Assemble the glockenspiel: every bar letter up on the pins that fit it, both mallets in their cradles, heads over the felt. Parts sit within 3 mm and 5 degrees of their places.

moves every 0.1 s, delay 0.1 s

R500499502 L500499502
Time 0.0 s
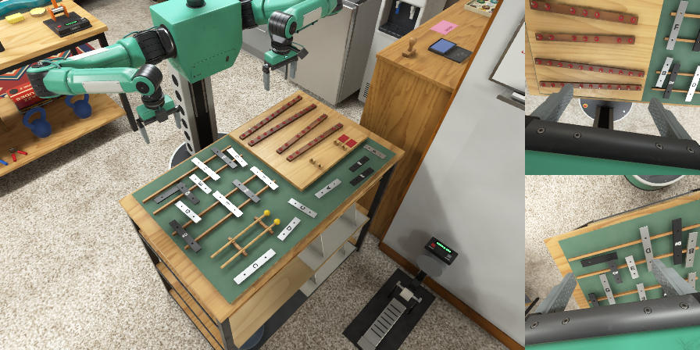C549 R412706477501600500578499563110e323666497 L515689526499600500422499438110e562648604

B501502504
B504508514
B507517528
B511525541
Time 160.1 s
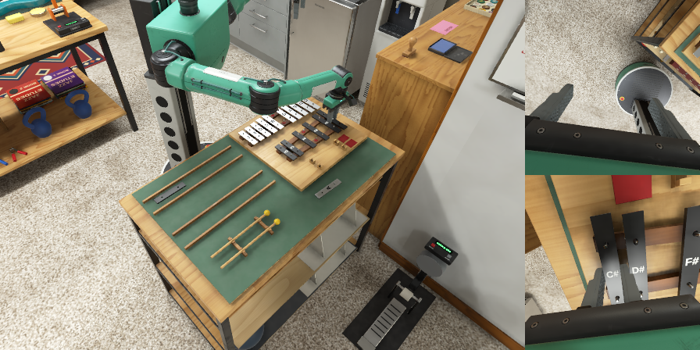C549 R573751548499600501428500430023e498682495 L540689666499600499467499405110e502671742

hold
R498502499500500500510
R498502499500500500503
hold
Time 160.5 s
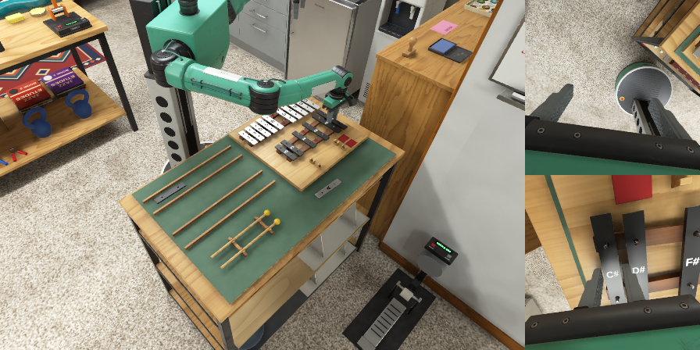C549 R573751548500600501428500430032e498682495 L540689667499600499468499405110e502671742

hold
hold
hold
hold
hold
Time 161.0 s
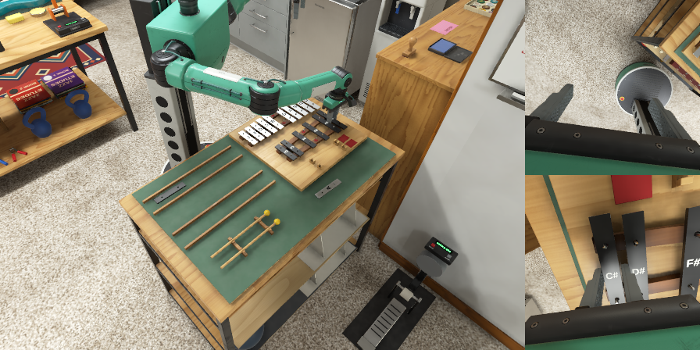C549 R573752547499600500428500430026e498682495 L540689666500600499467499405110e502671742

hold
R499492500
R499484499
R498476493500498500500
R496473484500495500500
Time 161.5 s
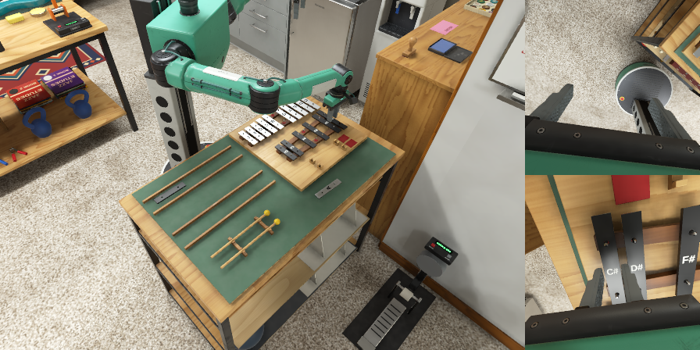C549 R573749548499600500428500430026e498681495 L540689666499600499467499405110e502671742

R494479464500488500500
R492489445500480500500
R490497435500475500500
R489499433500471500508
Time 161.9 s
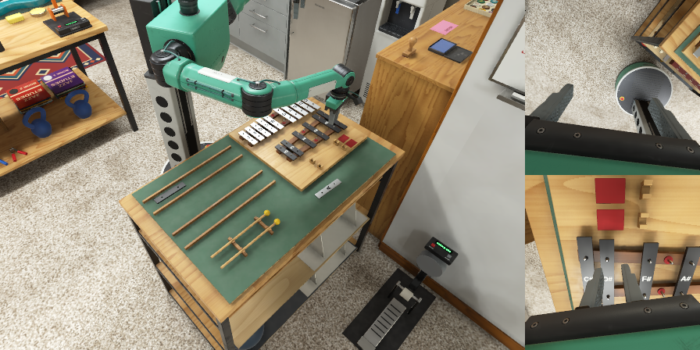C549 R570740530499600500445500416026e493677485 L540689666500600499467499405110e502671742

R489499433500467500500
R489499434500464500500
R489499434500462500500
R489500434500462500500
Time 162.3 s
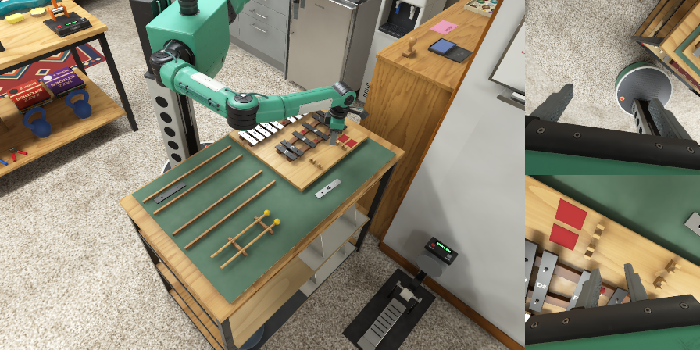C549 R566740503499600500491500400034e482678471 L540689666500600499467499405110e502671742

R489501433500463500500
R490502435500466499500e482503484
R490506436500470499500e485504487
R490510441500474500500e488507491
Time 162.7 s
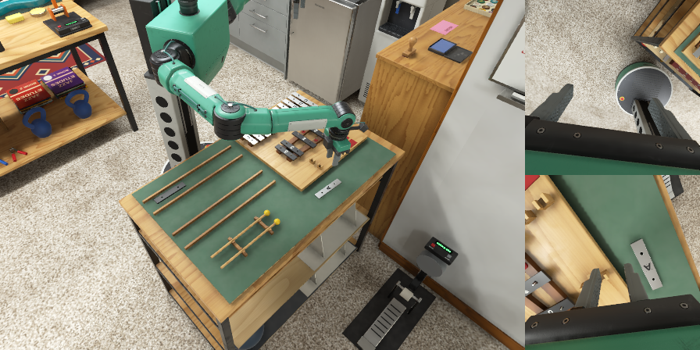C549 R562741475500600500542500409034e472679462 L540689666500600499467499405110e502671742

R491512453500480500500e494507495
R494510468499487500500e497506497
R497505484499493500500
R498501495
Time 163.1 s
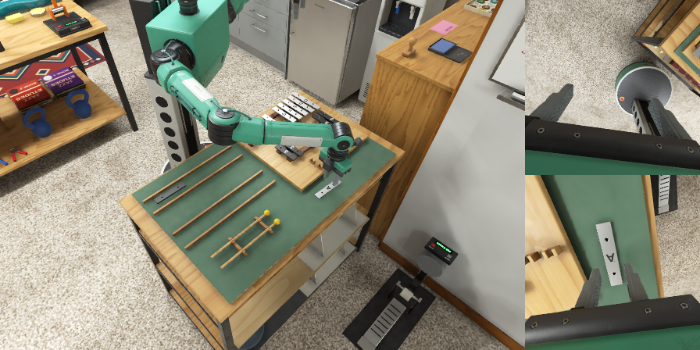C549 R560746457500600500563500423034e467681459 L540689666500600499467499405110e502671742

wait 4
R499499501
hold
R499499501
hold
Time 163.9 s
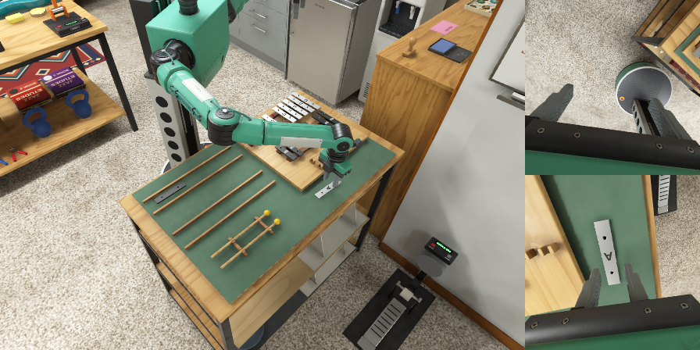C549 R559746457500600500564500423034e467682459 L540689666500600499467499405110e502670742

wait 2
R499505503
R500512505
R500519505501500499500
R499522504
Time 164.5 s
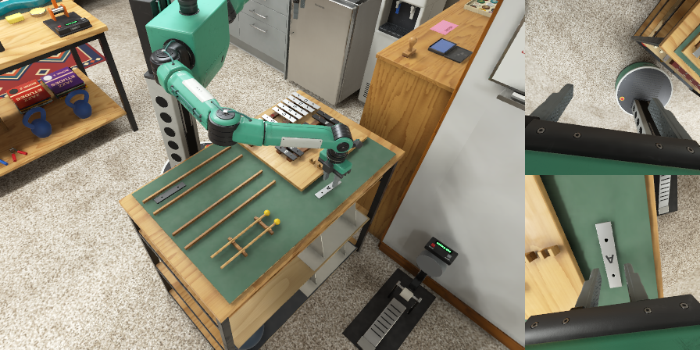C549 R560749458500600500564500423034e468683459 L540689666500600499467499405110e502670742

R498521502
R498517501
R499510500
R499506501
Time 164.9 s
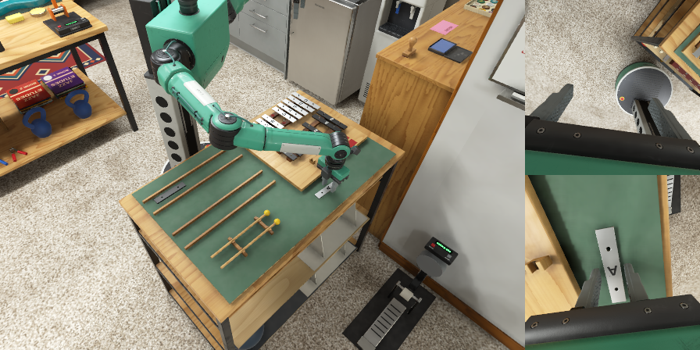C549 R560758459500600501564500423034e468687459 L540689666500600499467499405110e502670742

hold
hold
hold
R499499499500500500481
hold
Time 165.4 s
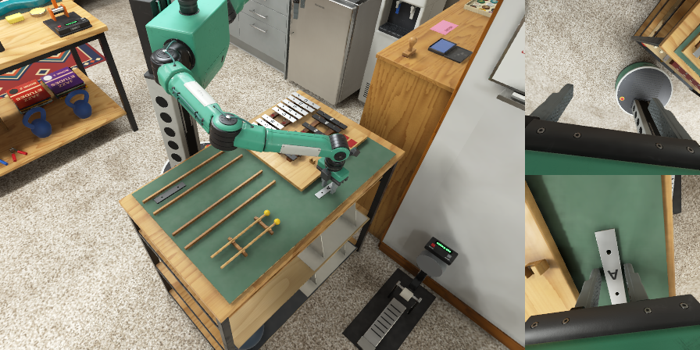C549 R560759459501600501564500423034e468688460 L540689666500600499467499405110e502670742

hold
hold
R499495500
R499486500
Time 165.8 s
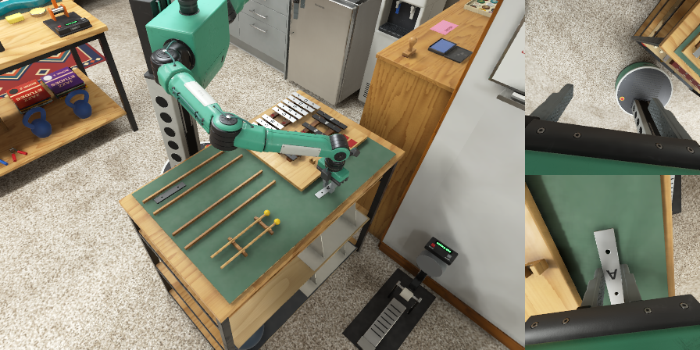C549 R560759459500600501564500423023e468688460 L540689666500600499467499405110e502670742

R497473504500498500490
R493460512500494500500
R487460525500489500500
R479472540500483500500
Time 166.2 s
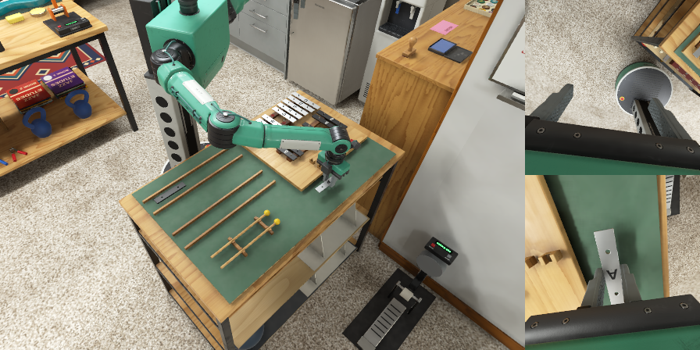C549 R559749461500600500567500426023e466683458 L540689666499600499467499405110e502670742

R474486551500478500500
R471494555500474501500
R471499556501471501500e497496498
R471500557501468501500
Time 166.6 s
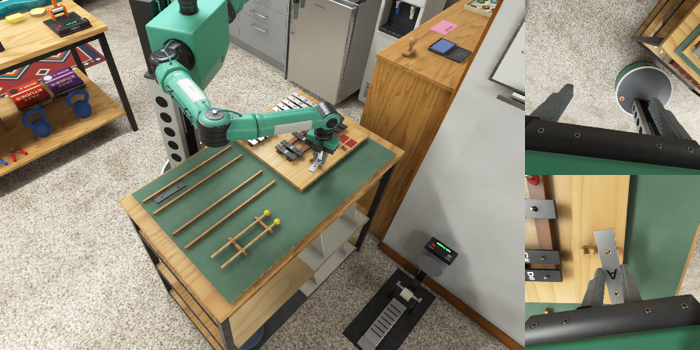C549 R549742481501600499586499449023e461679454 L540689666500600499467499405110e502670742

R471500557501467501500
R470500558500465500500
R471499557500464500500
R471499557501464500500
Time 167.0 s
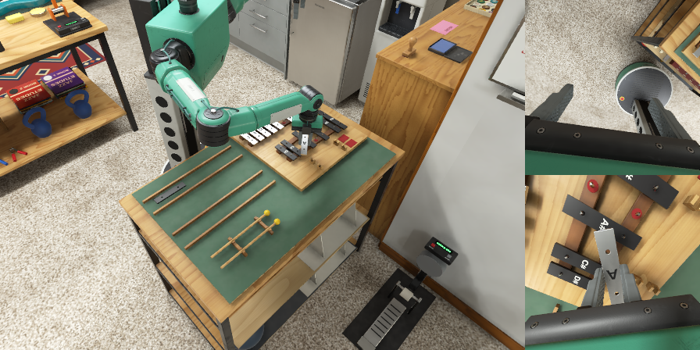C549 R537742505500600499600499495023e460678454 L540689666499600499467499405110e502670742

R471500557501467501500
R471501557500470501500e520498513
R471503555500473500500e523497517
R472505553501475500500
